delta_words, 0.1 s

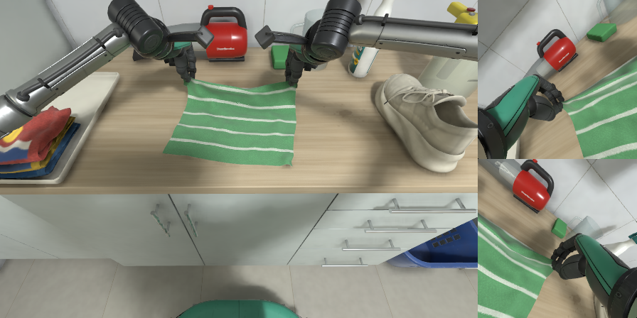R 131 330 487, 1 99 15, 2 -15 99, 0, tips 17 46 122, 23 57 125, 6 55 124, -10 43 56, -22 42 51. L -128 333 511, 2 99 16, -12 16 -98, 0, tips 15 -44 122, 24 -55 125, 5 -54 124, -10 -43 56, -22 -42 51. Base. Head 0 46. Camera 1291, 0 80 60, 100 0 0

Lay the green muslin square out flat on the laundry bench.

R left 2 up 7 near 10 tipaway 1t501510496i498492497m500495498r500500500l500500500 L left 1 up 6 near 9 tipaway 1 tipright 1t502488495i498507498m500505497r499500499l500500500 B500500500
